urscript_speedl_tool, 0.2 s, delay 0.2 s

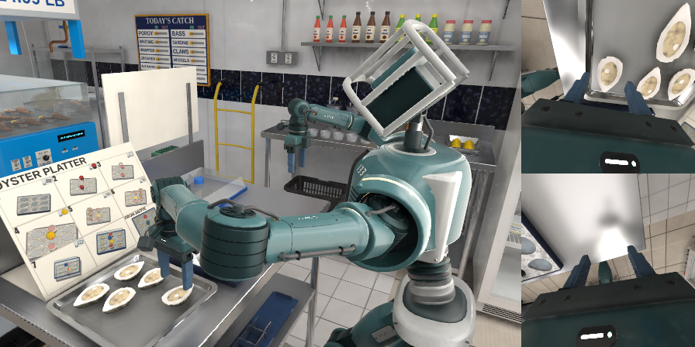R 136 422 1230, 1 100 -1, 56 0 83, 67. L -181 503 685, 0 100 0, -81 0 59, 63. Base. Camera 576, 1 34 94, 100 -2 0

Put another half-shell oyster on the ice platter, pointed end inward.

speedl(in_tool([0.000, 0.000, 0.000, 0.00, 0.00, 0.00]), a=5) # right
rq_move(100) # right
speedl(in_tool([-0.002, 0.002, 0.021, 0.00, 0.00, 0.00]), a=5) # left
rq_move(109) # left
set_base([0.000, 0.000, 0.00])
